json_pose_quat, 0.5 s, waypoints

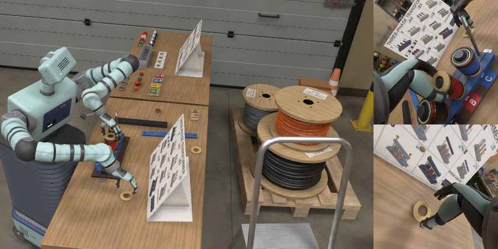R 673 -144 872, 0 0 -100, 98 18 0, 68, tips 13 -1 105, 18 79 106, 3 80 106. L 446 37 953, 0 0 -100, -98 -18 0, 53, tips 12 -7 104, 17 -73 105, 4 -72 105. Base. Camera 1437 -1107 2085, -37 73 -58, 87 49 6
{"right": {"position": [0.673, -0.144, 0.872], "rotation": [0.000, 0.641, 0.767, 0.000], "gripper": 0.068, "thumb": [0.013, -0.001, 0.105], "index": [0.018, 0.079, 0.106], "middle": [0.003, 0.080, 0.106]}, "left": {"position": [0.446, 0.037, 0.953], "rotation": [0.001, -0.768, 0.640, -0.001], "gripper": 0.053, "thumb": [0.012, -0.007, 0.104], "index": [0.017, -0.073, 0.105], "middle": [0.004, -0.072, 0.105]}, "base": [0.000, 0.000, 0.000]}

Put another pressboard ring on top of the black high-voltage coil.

{"right": {"position": [0.673, -0.143, 0.866]}, "left": {"position": [0.447, 0.037, 0.948], "gripper": 0.038, "thumb": [0.012, -0.014, 0.104], "index": [0.017, -0.069, 0.105], "middle": [0.004, -0.070, 0.105]}}
